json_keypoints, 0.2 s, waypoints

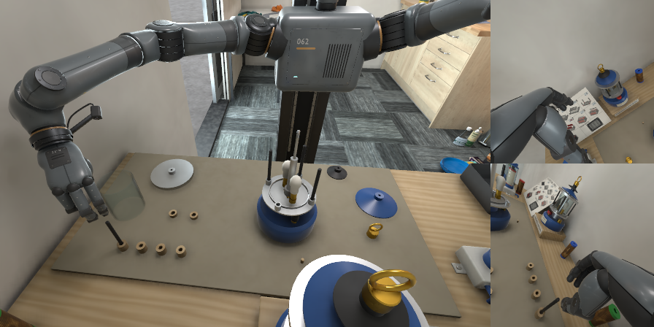R 663 -514 173, 11 8 -99, 78 61 13, 30, tips 17 24 123, 26 70 125, 6 70 125, -13 40 66. L 611 119 500, -1 0 -100, -100 0 1, 96, tips 17 13 122, 29 -106 123, 6 -107 125, -18 -107 121. Base. Camera 952 -176 562, -75 -7 -66, -8 100 -2
{"right": {"points": [650.4, -524.1, 292.2, 643.9, -529.5, 169.9, 682.6, -499.1, 176.6], "thumb": [16.8, 24.0, 123.3], "index": [25.6, 70.0, 124.9], "middle": [5.6, 70.4, 124.9], "ring": [-13.1, 40.3, 66.4]}, "left": {"points": [611.5, 119.3, 619.8, 552.6, 119.5, 500.2, 668.6, 119.4, 499.4], "thumb": [16.9, 12.6, 122.0], "index": [29.1, -106.0, 123.5], "middle": [5.6, -106.9, 124.6], "ring": [-18.0, -107.0, 121.0]}, "base": [0.0, 0.0, 0.000]}

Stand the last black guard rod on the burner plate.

{"right": {"points": [649.6, -524.1, 281.9, 643.1, -529.5, 159.7, 681.9, -499.0, 166.4], "thumb": [16.9, 23.8, 123.4], "index": [25.1, 70.1, 124.9], "middle": [5.6, 70.5, 124.9], "ring": [-13.3, 39.8, 65.8]}, "left": {"points": [611.2, 119.4, 619.9, 552.4, 119.6, 500.3, 668.4, 119.6, 499.5]}}
